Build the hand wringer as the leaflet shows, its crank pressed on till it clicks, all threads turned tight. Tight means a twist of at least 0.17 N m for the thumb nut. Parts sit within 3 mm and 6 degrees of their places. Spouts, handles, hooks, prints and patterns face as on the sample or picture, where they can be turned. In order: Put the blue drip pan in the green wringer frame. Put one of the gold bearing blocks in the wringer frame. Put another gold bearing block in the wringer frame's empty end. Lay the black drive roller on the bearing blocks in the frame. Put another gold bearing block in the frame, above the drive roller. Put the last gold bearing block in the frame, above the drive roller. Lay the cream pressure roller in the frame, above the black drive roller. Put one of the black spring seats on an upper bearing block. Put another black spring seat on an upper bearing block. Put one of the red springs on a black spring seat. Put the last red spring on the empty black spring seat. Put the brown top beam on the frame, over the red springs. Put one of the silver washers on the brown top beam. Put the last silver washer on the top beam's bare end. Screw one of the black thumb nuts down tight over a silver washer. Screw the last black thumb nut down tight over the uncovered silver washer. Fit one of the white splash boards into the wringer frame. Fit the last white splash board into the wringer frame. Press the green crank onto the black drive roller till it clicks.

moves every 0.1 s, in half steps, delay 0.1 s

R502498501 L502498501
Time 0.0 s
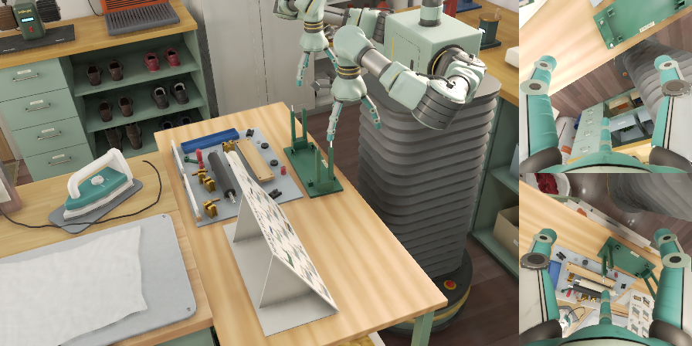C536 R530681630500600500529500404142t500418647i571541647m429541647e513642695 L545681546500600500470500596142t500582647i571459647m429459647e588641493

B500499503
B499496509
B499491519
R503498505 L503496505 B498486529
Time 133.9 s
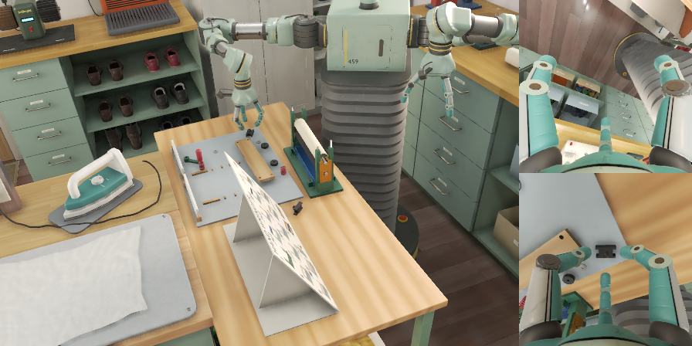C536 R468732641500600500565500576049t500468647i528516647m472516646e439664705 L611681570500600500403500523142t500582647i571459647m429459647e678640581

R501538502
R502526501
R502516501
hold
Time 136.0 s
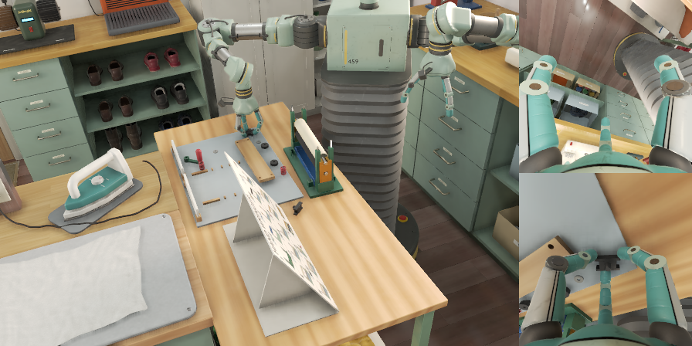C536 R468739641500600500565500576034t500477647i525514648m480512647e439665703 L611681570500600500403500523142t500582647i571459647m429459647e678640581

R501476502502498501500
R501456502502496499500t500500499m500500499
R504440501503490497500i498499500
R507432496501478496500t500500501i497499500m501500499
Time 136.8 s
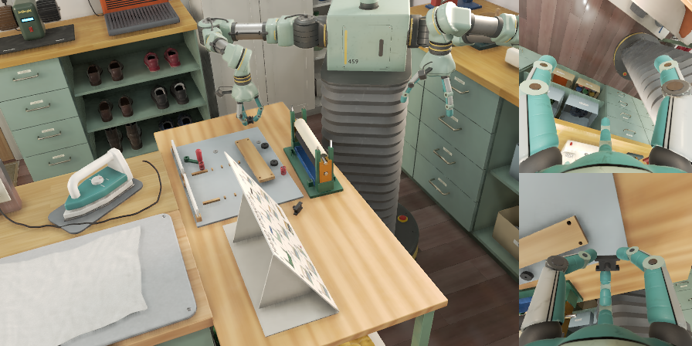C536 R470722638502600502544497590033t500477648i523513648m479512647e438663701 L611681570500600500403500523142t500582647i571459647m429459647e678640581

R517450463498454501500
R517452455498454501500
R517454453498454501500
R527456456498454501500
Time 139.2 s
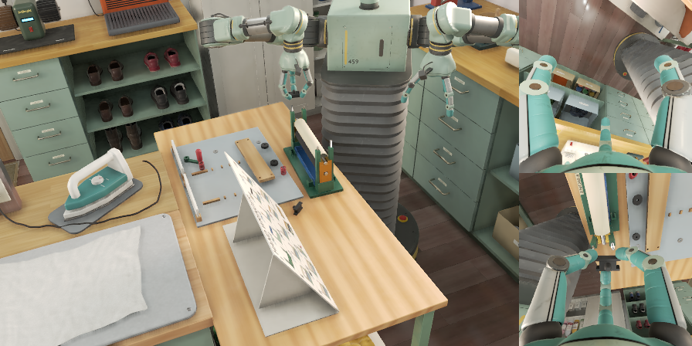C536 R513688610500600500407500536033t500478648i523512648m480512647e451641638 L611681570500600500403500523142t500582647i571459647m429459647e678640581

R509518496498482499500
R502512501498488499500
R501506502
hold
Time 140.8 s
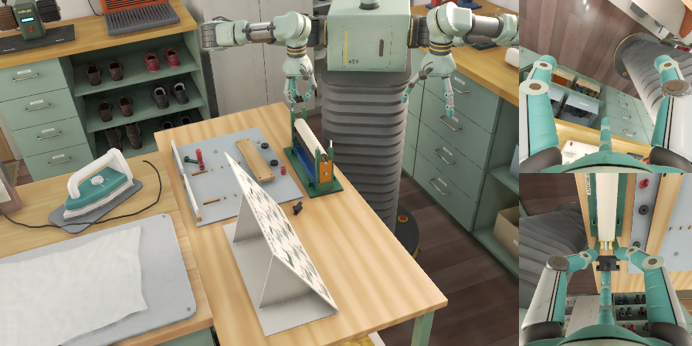C536 R515691609501600498404502528033t500478648i523512648m480512647e450644638 L611681570500600500403500523142t500582647i571459647m429459647e678640581

R500516508
R501522504498500499500
R501530502
R501538502
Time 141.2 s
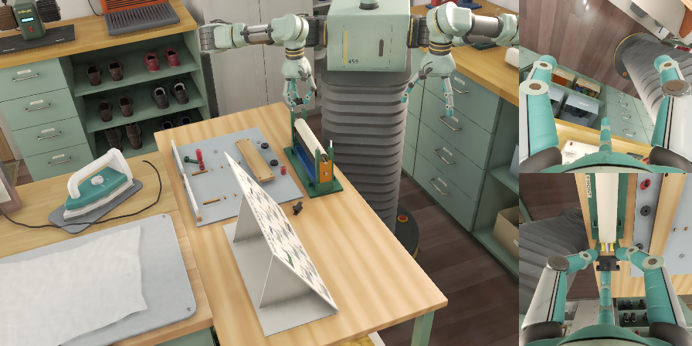C536 R514695610503600495404504529033t500478648i523512648m480512647e449647639 L611681570500600500403500523142t500582647i571459647m429459647e678640581

R501544502
R501546504
R501546504
R501540504
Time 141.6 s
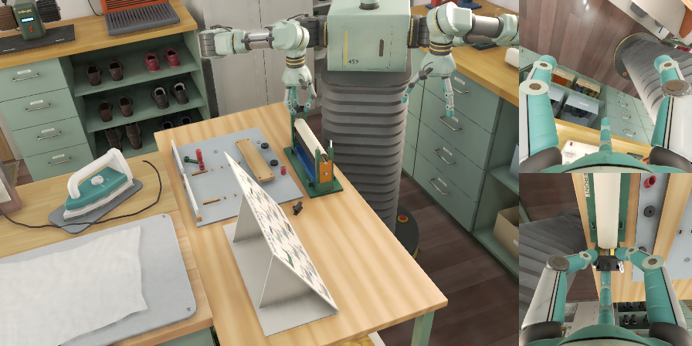C536 R515703610503600495404504529033t500478648i523512648m480512647e448652638 L611681570500600500403500523142t500582647i571459647m429459647e678640581

R499534502
R501522502t500499499m501498500
R501512502t500498499i497499500
R501504504m502497499
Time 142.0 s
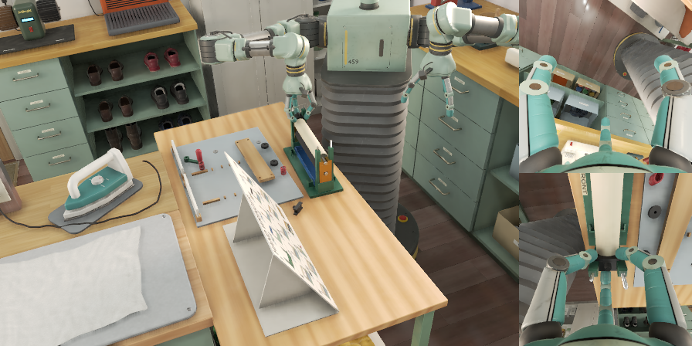C536 R515709610503600495404504529033t500477647i523512648m479512647e448655638 L611681570500600500403500523142t500582647i571459647m429459647e678640581

Rt500499498m504497498
Rt500501498i497498499m505497498
R501500502t500503498m505498498
hold
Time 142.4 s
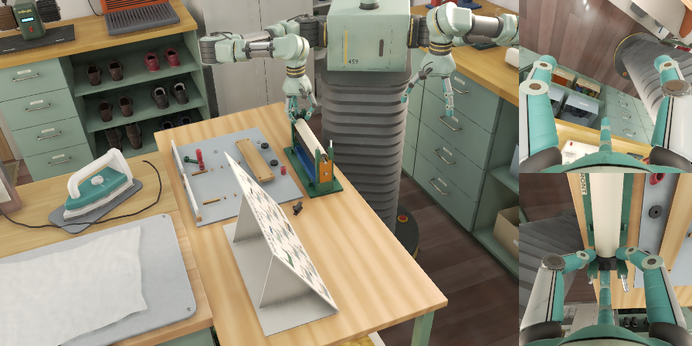C536 R514709610503600495404504529033t500475645i523512648m480511646e448655638 L611681570500600500403500523142t500582647i571459647m429459647e678640581

hold
hold
Rt500495500i503502500m497501499
Rt500496499
Rt500496499i503502500
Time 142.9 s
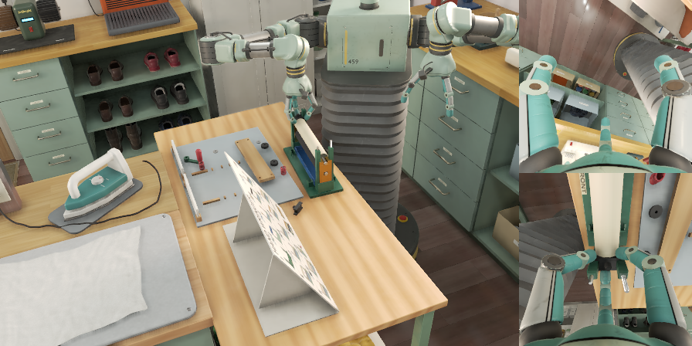C536 R514709610503600495404504529035t500474645i524512648m480511646e448655638 L611681570500600500403500523142t500582647i571459647m429459647e678640581

Rt500498500i502501500m496502500
Rt500499501i500501499m496503501
Rt500499502m496503501
hold
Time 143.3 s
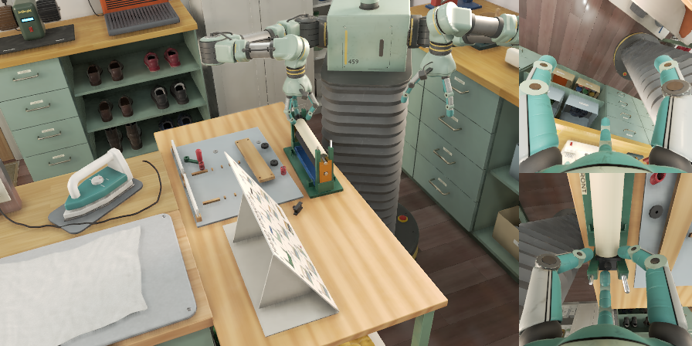C536 R515709610503600495404504529042t500471645i526514648m475514646e448655638 L611681570500600500403500523142t500582647i571459647m429459647e678640581

Rt500499501
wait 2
R501478502i500501499
R501456502
R501424502
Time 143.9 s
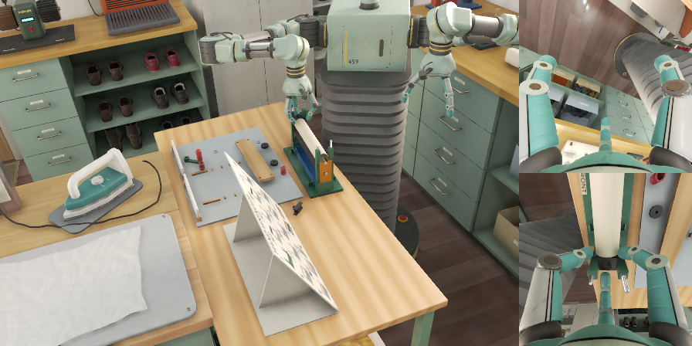C536 R514708610503600495404504529044t500470646i526515647m474515646e448654638 L611681570500600500403500523142t500582647i571459647m429459647e678640581

R499410496
R496420462501504498500
R491448421501508498500
R487486386501510498500
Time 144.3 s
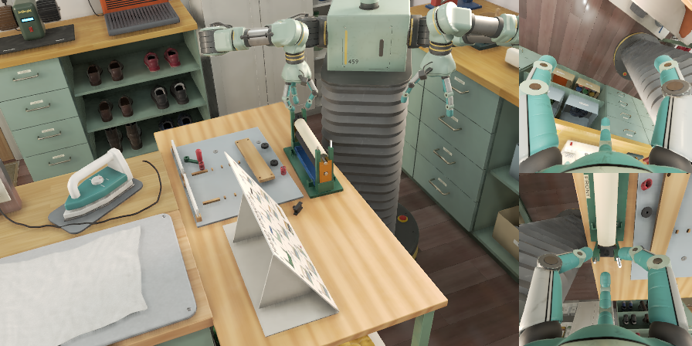C536 R514694607504600495405505530044t500470646i526515646m474515646e450646638 L611681570500600500403500523142t500582647i571459647m429459647e678640581

R483512370501512498500
R483528368499512498500
R483534368499512498500
R483536370497510497500
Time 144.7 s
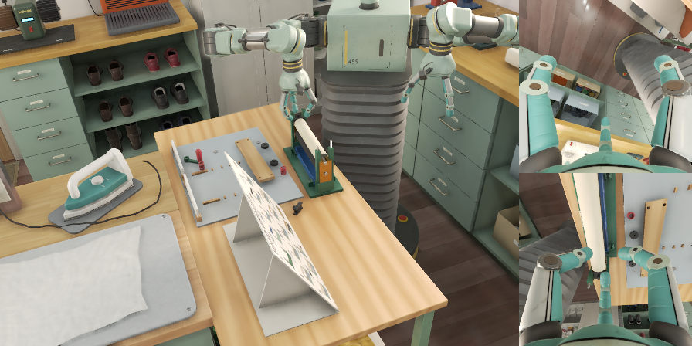C536 R511696584505600496407506537044t500470646i526515646m474515646e455648629 L611681570500600500403500523142t500582647i571459647m429459647e678640581

R483536370499510498500
R483536368499510498500
R484536367499512498500
R483540368499512498500
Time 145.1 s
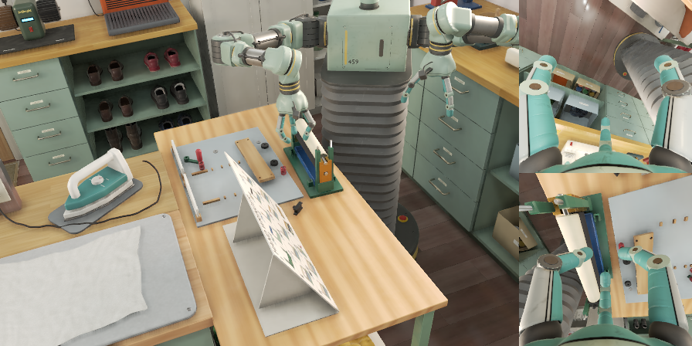C536 R508703561507600496410508542044t500470646i526515646m474515646e464651618 L611681570500600500403500523142t500582647i571459647m429459647e678640581

R484548373497512497500
R485564384496510499500
R487578399496510499500
R490586426498510499500
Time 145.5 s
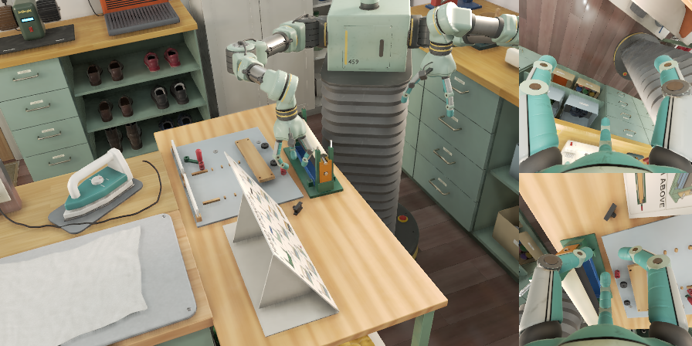C536 R506712539508600495413509548044t500470646i526515646m474515646e476656607 L611681570500600500403500523142t500582647i571459647m429459647e678640581

R493582452499508498500
R496568478498506499500
R498550491498504499500
R500530500
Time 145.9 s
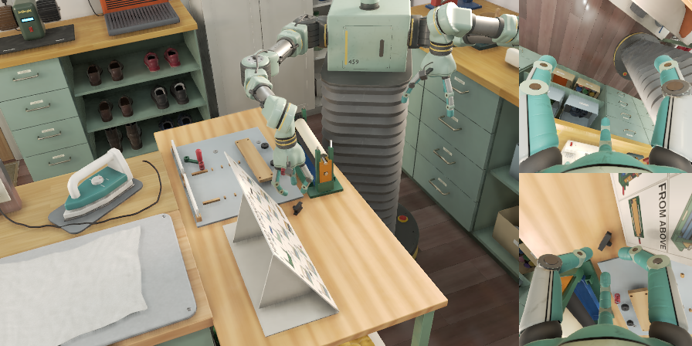C536 R505725530509599495415510552044t500470646i526515646m474515646e483664602 L612681570500600500403500523142t500582647i571459647m429459647e678640581

R499516502
hold
hold
R501498504
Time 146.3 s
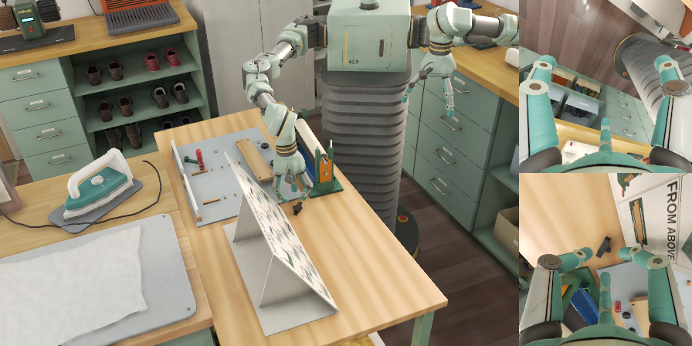C536 R504729530509599494416510553044t500470646i526515646m474515646e483666602 L611681570500600500403500523142t500582647i571459647m429459647e678640581

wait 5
R498498506
hold
hold
hold
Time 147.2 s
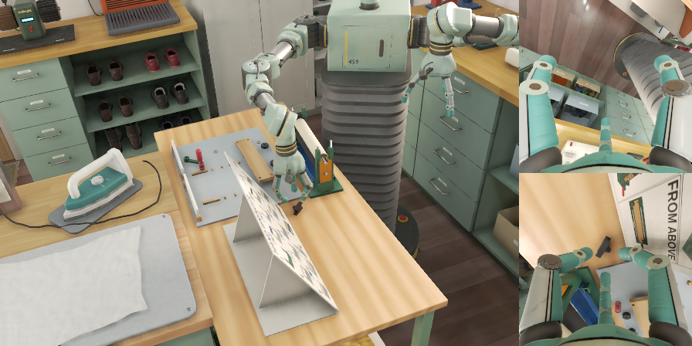C536 R504729530509599494416510553044t500470646i526515646m474515646e482666603 L611681570500600500403500523142t500582647i571459647m429459647e678640581

Rt500492500i491494500m509495500
Rm510495500
Rt500494500
Ri496498500
hold
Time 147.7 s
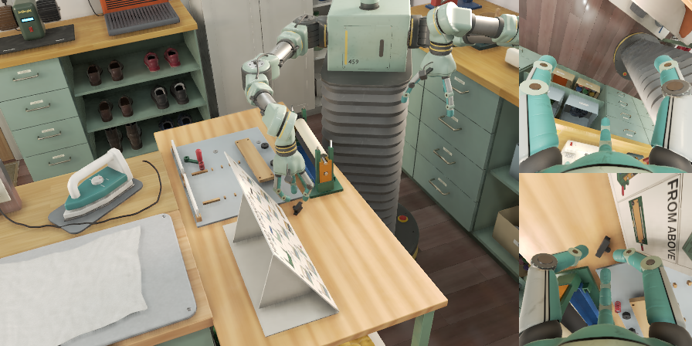C536 R504729530509599494416510553036t500463647i518510646m483510646e482666603 L611681570500600500403500523142t500582647i571459647m429459647e678640581

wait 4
R501506502
R501516502501502498500
R501530502
R499536502
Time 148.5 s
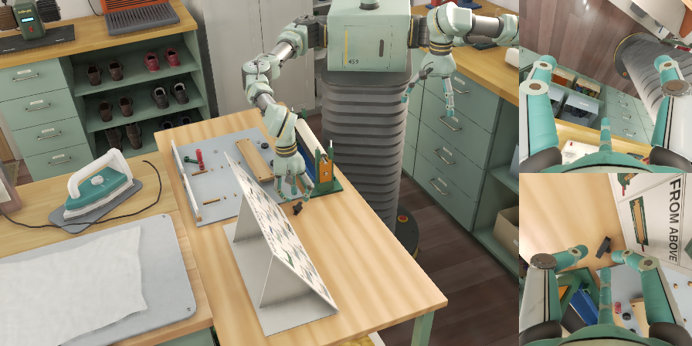C536 R505731530509599495416511553035t500463646i517510647m484510646e483667602 L611681570500600500403500523142t500582647i571459647m429459647e678640581

R499536502
R501528502
R506516502
R509504498
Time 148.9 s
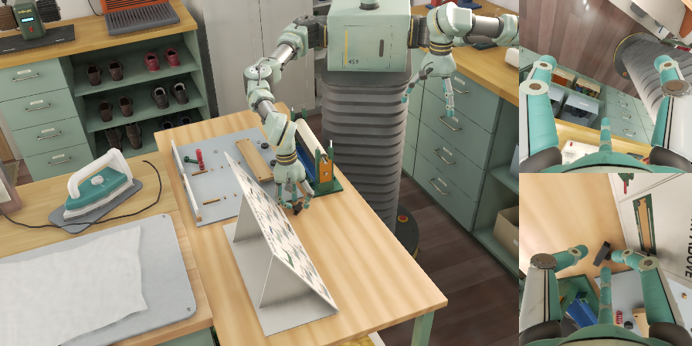C536 R505737530510599495416511554035t500463646i517510647m484510646e484671602 L611681570500600500403500523142t500582647i571459647m429459647e678640581

R509496496
R509492496
R509490498
R511490499
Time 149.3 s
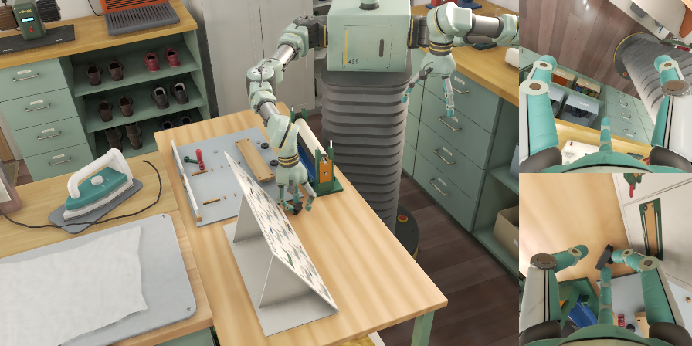C536 R506737528510599495416511554035t500463646i517510647m484510646e486670601 L611681570500600500403500523142t500582647i571459647m429459647e678640581

R511492499
R511492497
R511494497
R511494497
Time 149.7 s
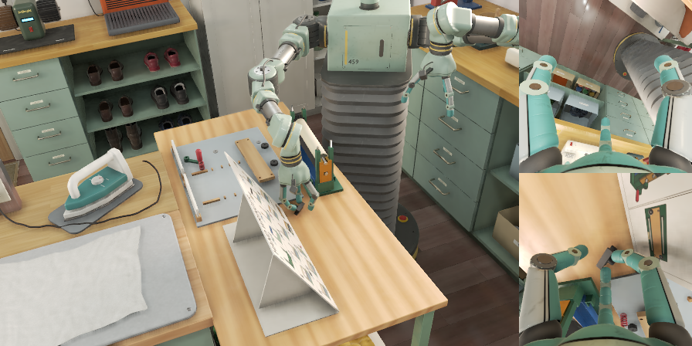C536 R508736527510599495416511554035t500463646i517510647m484510646e488670600 L611681570500600500403500523142t500582647i571459647m429459647e678640581

R511496497
R509494498
R506486500
R504478501
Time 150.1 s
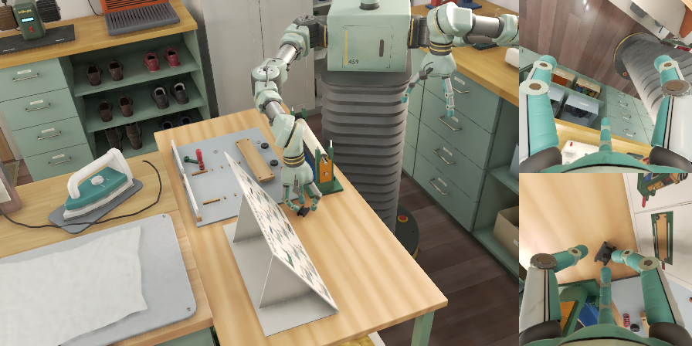C536 R510736526510599495416511554035t500463646i517510647m484510646e490670599 L612681570500600500403500523142t500582647i571459647m429459647e678640581

R503474503
R501478504
hold
R499492504
